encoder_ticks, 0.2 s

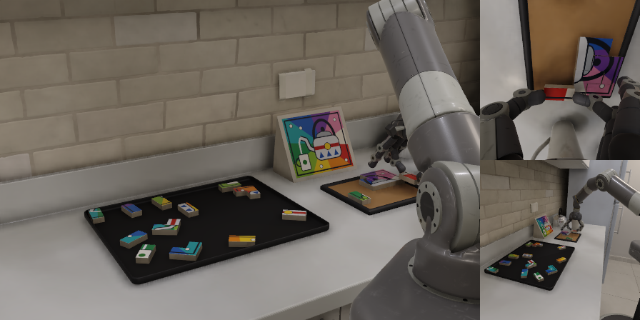R joints 47 54 -34 70 11 75 -79, 349 -624 42, 3 -1 -100, 91 -42 3, 45, tips 0 -37 158, 30 109 169, 0 32 160, -30 114 166. Torso joints 771. Base. Camera -93 733 562, 55 -76 -33, -81 -58 -1
2578,2661,1661,2849,2174,2897,1147,45,0,-37,158,30,109,169,0,32,160,-30,114,166,771,0,0,2048

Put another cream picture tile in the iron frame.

2579,2654,1665,2865,2185,2880,1143,30,0,-35,158,30,110,168,0,30,159,-30,116,164,771,0,0,2048
